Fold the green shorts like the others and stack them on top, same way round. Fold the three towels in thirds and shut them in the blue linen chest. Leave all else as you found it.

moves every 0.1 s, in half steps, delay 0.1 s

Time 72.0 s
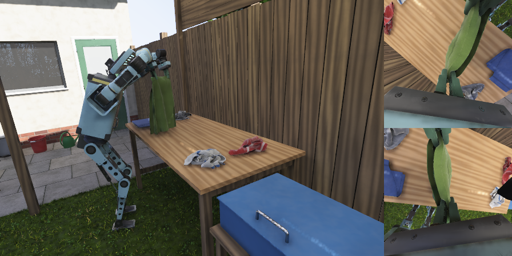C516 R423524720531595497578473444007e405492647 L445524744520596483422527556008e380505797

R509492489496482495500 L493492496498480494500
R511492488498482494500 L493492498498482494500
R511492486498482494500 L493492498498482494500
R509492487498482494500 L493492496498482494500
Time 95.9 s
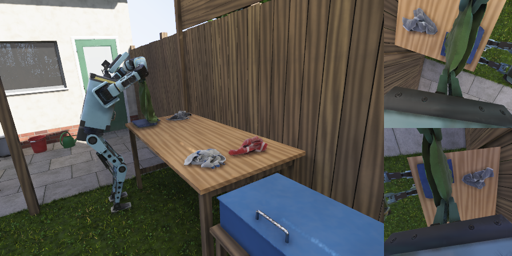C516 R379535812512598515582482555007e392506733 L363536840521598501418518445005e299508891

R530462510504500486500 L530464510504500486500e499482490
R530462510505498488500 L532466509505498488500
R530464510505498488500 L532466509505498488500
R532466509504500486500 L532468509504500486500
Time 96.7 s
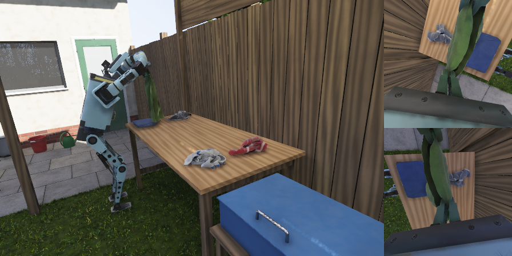C516 R393520817530593521576463554007e387499734 L378523845539592507424537446005e301503886

R538488516505500488500 L538492514505500488500
R539490518507498488500 L538494516505498488500
R541492517505498488500 L539494518505498488500
R541492519505498488500 L543494518505500488500e507500496
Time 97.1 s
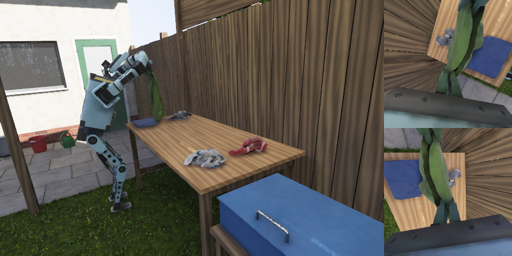C516 R402518821538589525571455553007e386498735 L386521848546588511428545447005e304503885

R542494521505498488500 L546496520505500488500e509502495
R541496519505500488500 L541496519505498488500e509502495
R526498511504500493500 L524498511
R507496504 L507496504501500496500
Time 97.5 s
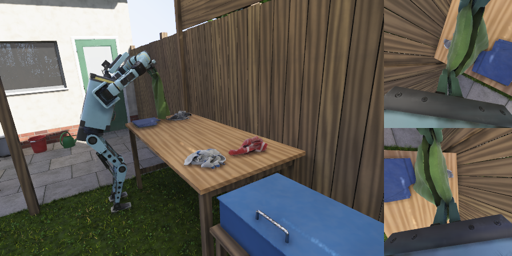C516 R411517825545585528567448552007e386500737 L395520852553584514432552448005e306503884

hold
hold
hold
hold
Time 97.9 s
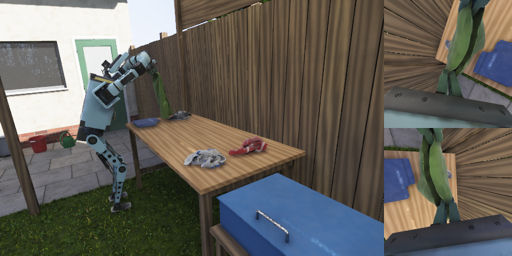C516 R411517825545585529567447552007e386500737 L395520852554583514433553448005e306503884

hold
hold
hold
hold
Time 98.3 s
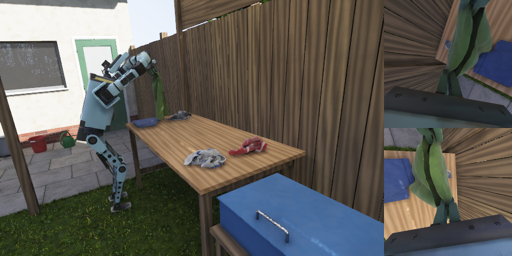C516 R411517825545585529567447552007e386500737 L395520852554583514433553448005e306503884

hold
hold
hold
hold
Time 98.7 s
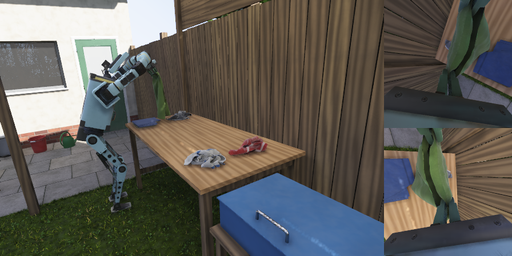C516 R411517825545585529567447552007e386500737 L395520852554583514433553448005e306503884

hold
hold
hold
hold
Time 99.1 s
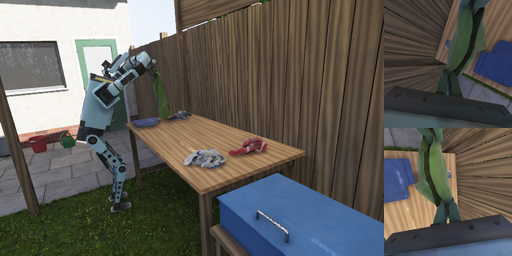C516 R411517825545585529567447552007e386500737 L395520852554583514433553448005e306503884

hold
hold
hold
hold
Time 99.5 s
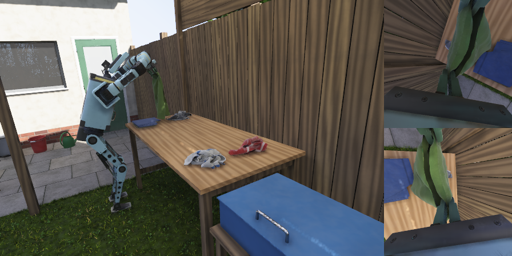C516 R411517825545585529567447552007e386500737 L395520852554583514433553448005e306503884

hold
hold
hold
hold
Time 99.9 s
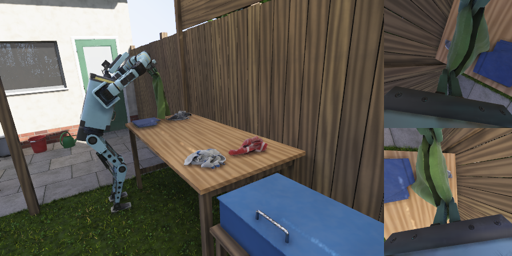C516 R411517825545585529567447552007e386500737 L395520852554583514433553448005e306503884

hold
hold
hold
hold
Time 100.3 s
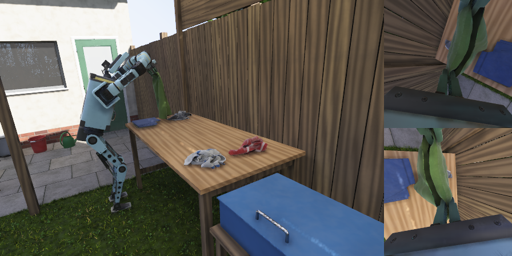C516 R411517825545585529567447552007e386500737 L395520852554583514433553448005e306503884

hold
hold
hold
hold
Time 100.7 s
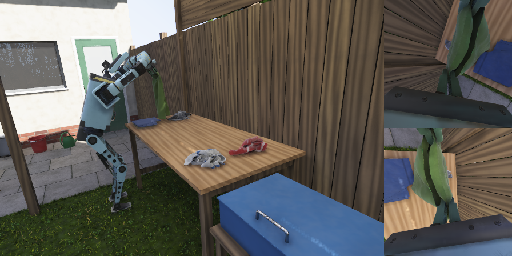C516 R411517825545585529567447552007e386500737 L395520852554583514433553448005e306503884

hold
hold
hold
hold
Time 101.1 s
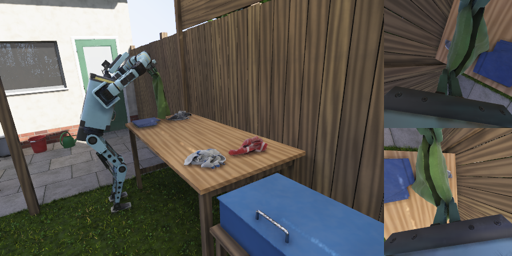C516 R411517825545585529567447552007e386500737 L395520852554583514433553448005e306503884

hold
hold
hold
hold
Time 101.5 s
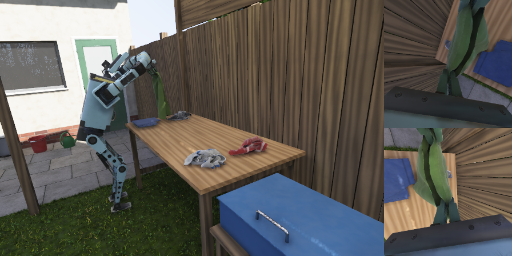C516 R411517825545585529567447552007e386500737 L395520852554583514433553448005e306503884

hold
hold
hold
hold
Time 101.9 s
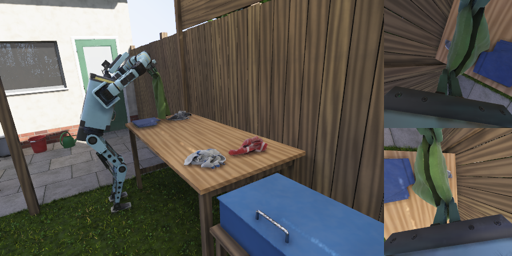C516 R411517825545585529567447552007e386500737 L395520852554583514433553448005e306503884

hold
hold
hold
hold
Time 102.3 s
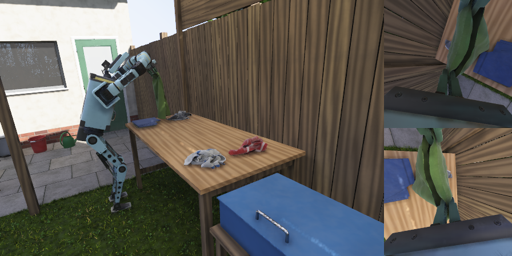C516 R411517825545585529567447552007e386500737 L395520852554583514433553448005e306503884

hold
hold
hold
hold
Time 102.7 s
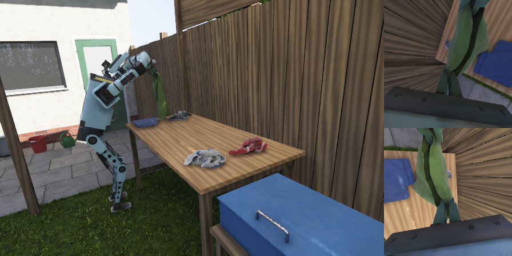C516 R411517825545585529567447552007e386500737 L395520852554583514433553448005e306503884

hold
hold
hold
hold
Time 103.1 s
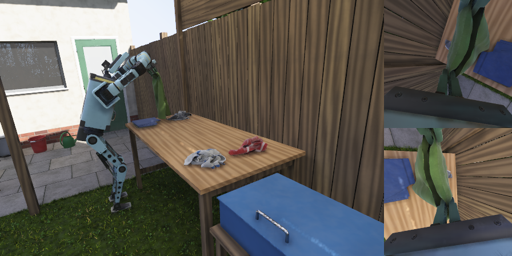C516 R411517825545585529567447552007e386500737 L395520852554583514433553448005e306503884

hold
R501500496502502501500 L501498498502502501500
R500502492507504502500 L502496493507504502500
R499504490509504502500 L503494491507504502500
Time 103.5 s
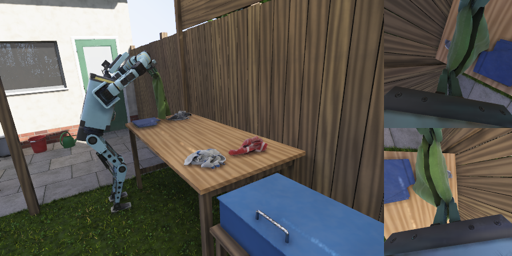C516 R411517824545585529568447551007e386500737 L396520852554583514432553450005e306503884

R498504488507504502500 L504494493507502502500
R501502489507504504500 L505494494507502504500
R500502492507504504500 L505494494509504503500
R499504490507504504500 L504496493509504502500
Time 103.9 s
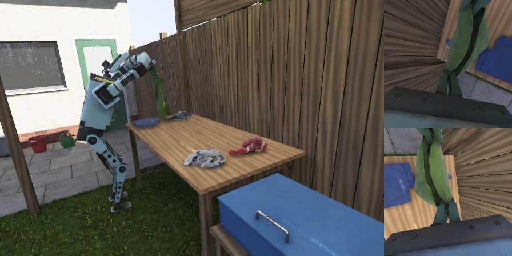C516 R411518822544584533571445545007e389501733 L397518850552584518429554454005e308501881

R499504490507504504500 L502496493507504502500
R499502490507504502500e506500479 L502494493507504502500
R499502490507504502500e505498482 L502494493507504502500
R499502490509504503500 L502494493507504502500
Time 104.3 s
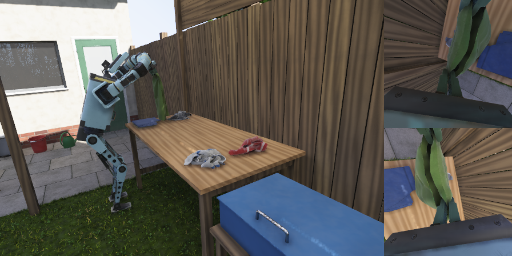C516 R411519820543583536573445540007e391502729 L397517849551583521427555460005e310500879

R499504490509504503500 L505494494507504504500
R499502490507504502500 L505492494507504504500
R499502490507504502500 L504494493507504502500
R500502492507504504500 L502494493507504502500
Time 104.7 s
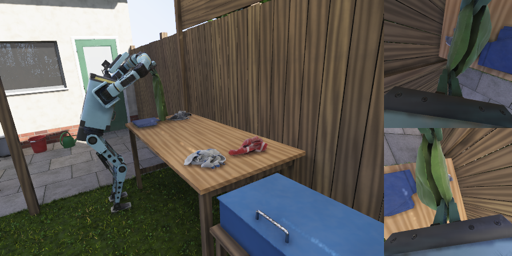C516 R411519818542582540576444534007e392503724 L398516847549584524424555465005e312498876

R500504492507504504500 L502496493507504502500
R500502494
L500498500502502501500
hold
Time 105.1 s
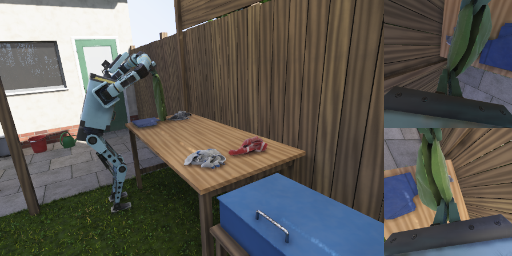C516 R411520816541581542578445530007e394505721 L399516846549583526423555468005e313497874

hold
L500500500
hold
hold
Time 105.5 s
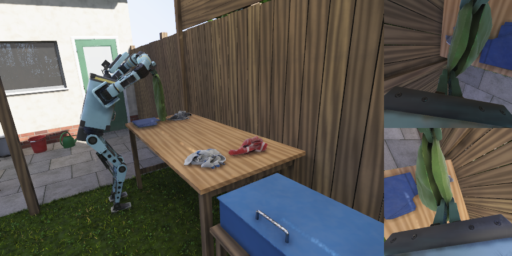C516 R411520816541581542578445530007e394505721 L399516846548584526422555469005e313497874

hold
hold
hold
hold
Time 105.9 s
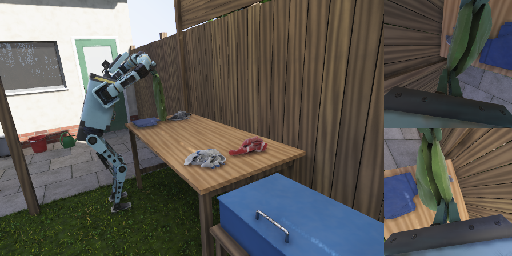C516 R411520816541581542578445530007e394505721 L399516847548584526422555469005e313497874

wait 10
R493504496 L493502496
R486506494499500502500 L486506494499500502500
R481506493499500504500 L481506493
R479508494 L479506494499500502500
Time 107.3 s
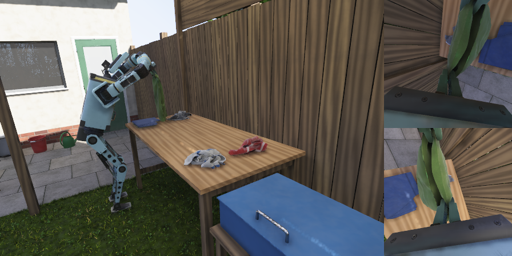C516 R409521816540581542578446530007e394505721 L397516846548584526422554469005e313497875

R481508493499500502500 L479508494499498504500
R481508493499500502500 L481508493
R481508493499500504500 L481508491499500502500
R479510492 L479508492499500504500
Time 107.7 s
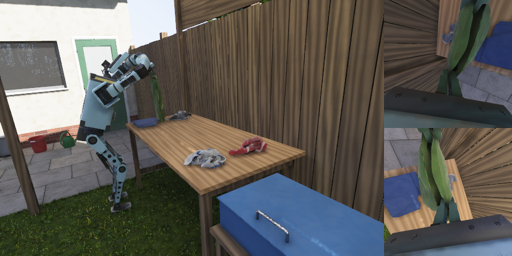C516 R405523814539582541579447531007e394505720 L393518844545585526421552467005e311498876

R479510492497498505500 L479510494497500505500e489494503
R478510490497498505500e498496494 L479510492497500505500e490496503
R478510490498500507500 L476510490498500507500
R476510490496500507500 L474510491498500507500
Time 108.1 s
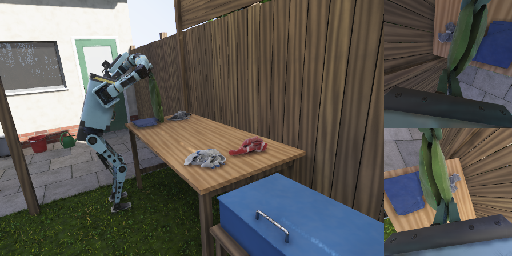C516 R400525812535584541581451532007e395505718 L388520843543587524419549466005e309497877

R476510490496498507500 L474510491498498507500
R474512491498498507500 L477512492496498507500
R476512490497500505500 L476512490496500507500
R476512490495500506500 L476512490498500507500
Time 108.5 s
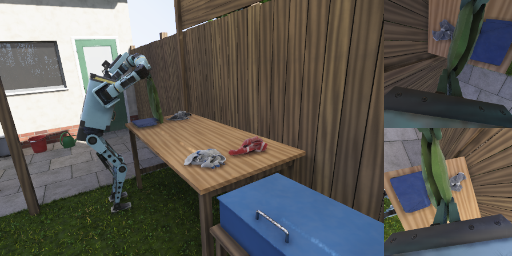C516 R395527810530587539583456534007e395506718 L383523840538590522417544464005e309498878

R476512490496498507500 L477512492498498507500
R477512492498498507500 L477514492498498507500
R479512492496500507500 L479514492496500507500
R479514492496500507500 L479514492497500509500
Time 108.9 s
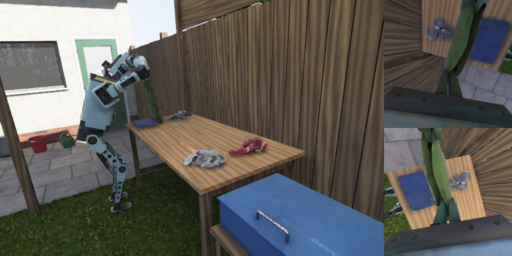C516 R390530808526589537585461535007e396507717 L378526839533592521416539463005e308499879

R479514492496498507500 L479514492497500509500
R479514492497498509500 L479514492496500507500
R481514491497498509500 L479514492496498507500e495500504
R481514491494500508500 L479516492497498509500e497500503
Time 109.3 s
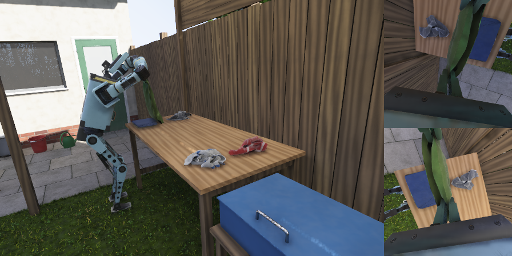C516 R385533807520592535587467537007e396508718 L373529837527594518414532462005e307500881

R481514493494500508500 L481516491497500509500e499504504
R479516494496498507500 L481516493494500508500e501506504
R481516493496498507500 L481516493494498508500e497504505
R481514493496498507500 L481516493496498507500
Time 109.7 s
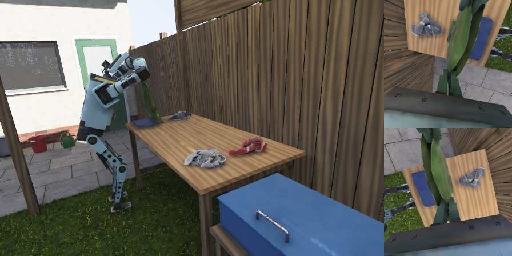C516 R381537805514594531588474539007e397509718 L369533835521597515412526460005e307501882

R481514493497498509500 L481518493497500509500
R484514494496500507500 L484516494497500509500
R491508497497500505500 L491508497
hold
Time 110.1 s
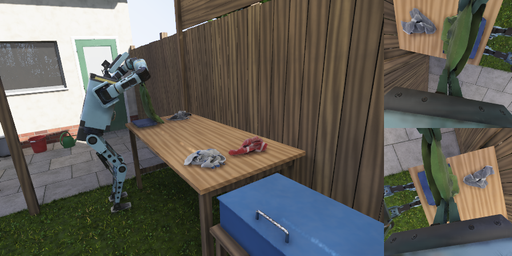C516 R377540804508595529589480540007e398511718 L365537833515598512411519458005e307502883

R499500498 L499500498498500501500
L500500500
hold
hold
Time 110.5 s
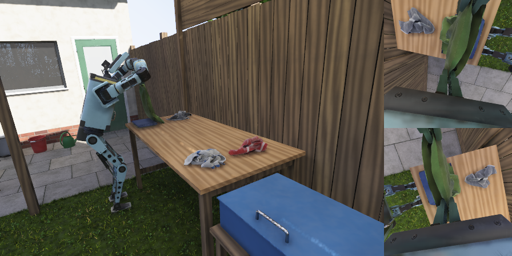C516 R376541803507596528589481541007e398511718 L365537833514598511411518458005e307502883

hold
hold
hold
hold
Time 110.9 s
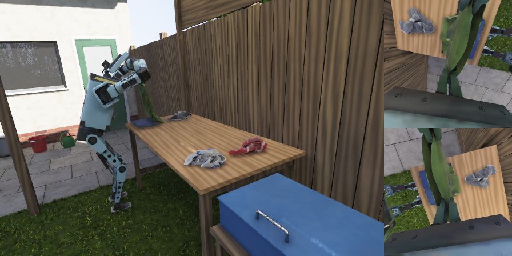C516 R376541803507596528590481541007e398511718 L365537833514598511411518458005e307502883

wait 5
R486500496497500505500 L488500495499498504500
R474500489497500509500 L474500491497498509500
R469500488497498509500e499496496 L469500488495500512500
R471500488495498510500 L469500488495500512500
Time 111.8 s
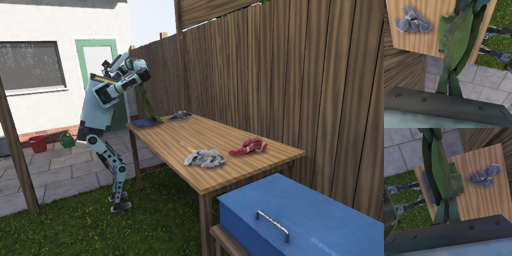C516 R373541802503596527590486541007e398512718 L361537832510599510411513457005e307502883

R473500487495498510500 L472500490497498511500
R474500489495498512500 L474500491497498511500
R474500491495498512500 L476502490495500512500
R476500490495500510500 L476502490495498512500
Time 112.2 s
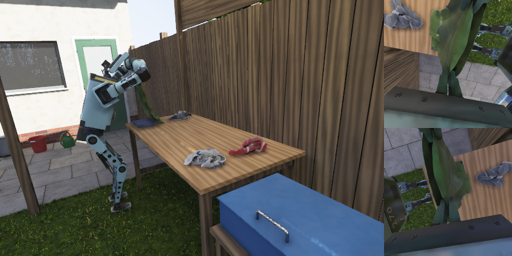C516 R367541799494597523590495543007e398511718 L355537829502600507410505456005e306502883

R476500490495500510500 L477502492495498512500
R479500492497498511500 L477500492495500512500
R481502491497498511500 L479500494495500512500
R483502493495498510500 L481502493497498509500
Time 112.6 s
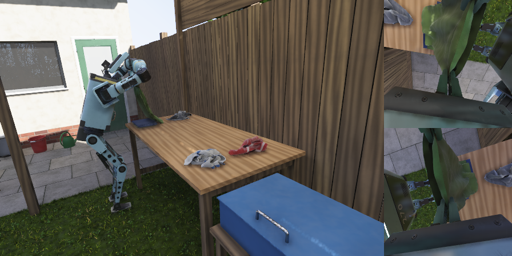C516 R362541798487597520590503543007e398513719 L350538828493600503411495455005e306503884

R484504494495498510500 L483504493497498509500
R484506494496498507500 L484508494497498509500e496498501
R486510494496498507500 L484512494496498507500
R486514494496498507500 L484514494496498507500
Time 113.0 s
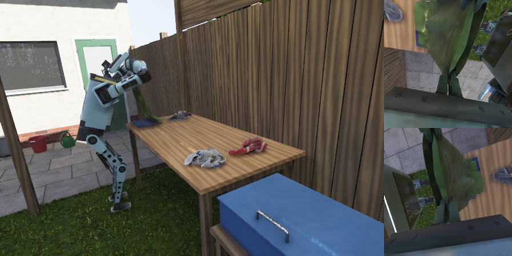C516 R358542796480597517589511544007e399514720 L346539826486599500412488454005e306503884

R486518494496498507500 L486518494496498507500
R488520495496498507500 L488520495496498507500
R490522495496498507500 L488522495496498507500
R490522495496500507500e505510494 L486522496496498507500
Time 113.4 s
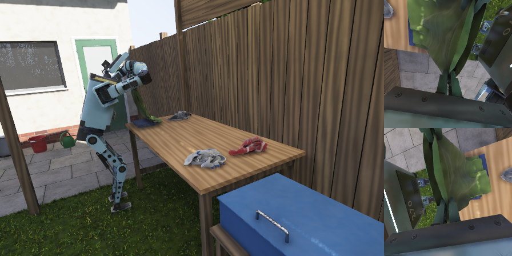C516 R355547795475596513587517545007e400517720 L343543825481598497413482453005e306505885

R491520497496500507500 L488522495496498507500
R489518497496498507500 L489522497496500507500
R491520497 L491520497498500507500
R493520496499498502500 L491520497497498505500
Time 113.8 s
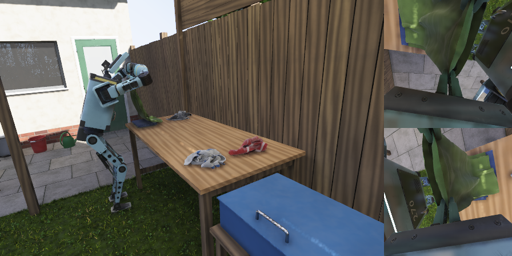C516 R353551794469595511586523545007e401520720 L341548824476597494415476453005e306508887

R493518496497498503500 L491520497497498503500
R493518498497498503500 L491520498496498501500
R493518498497498503500 L493520498496498501500
R493518498 L493520496499498502500
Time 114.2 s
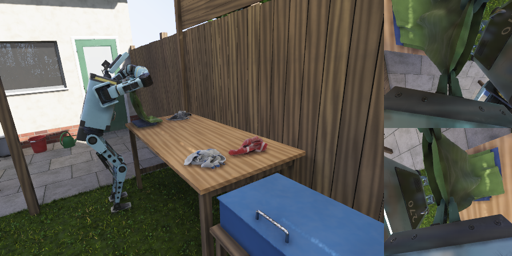C516 R352556794467594508585525546007e401523721 L339553823475596491416474453005e306511888

R495520497499498502500 L493520496499498502500
R495520497499498502500 L493520496497498503500
R496520499497498503500 L491520498e495506506
R496520499 L494522500497498503500e495506506
